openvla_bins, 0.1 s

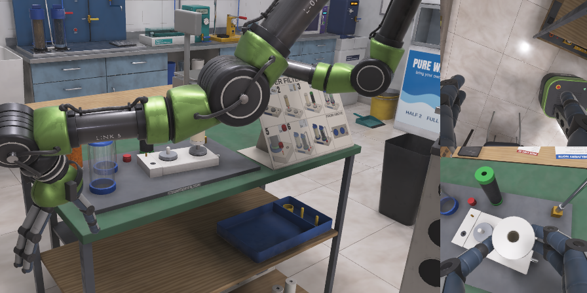R -63 -109 1408, -52 59 61, 59 -26 76, 41, tips 0 -29 145, 12 29 147, -12 29 146. L -284 173 803, -8 93 36, 58 -25 77, 126, tips 0 75 145, 12 -74 147, -12 -74 147. Base. Camera 605, 4 -93 -37

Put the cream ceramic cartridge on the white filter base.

129 127 127 128 128 128 53 128 128 128 128 128 128 128 128 128 128 128 128 128 128 128 255 128 128 128 128 128 128 128 128 128 128 128 128
